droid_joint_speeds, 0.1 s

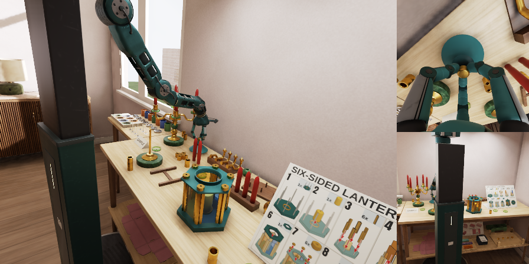R joints 6 29 50 20 -43 148, 592 -24 89, 0 0 -100, -96 -27 0, 17, tips 0 -16 151, 15 9 152, -14 8 152. Torso joints 832. Base. Camera -328 -796 544, 72 61 -33, 67 -74 9

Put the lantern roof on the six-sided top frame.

[-0.03, -0.15, 1.05, -0.41, -0.79, 0.65, 0.99, 0.000, 0.000, 0.000, 0.000, 0.000, 0.000, 0.000, 0.000, 0.000, 0.000, 0.000, 0.000, 0.00]
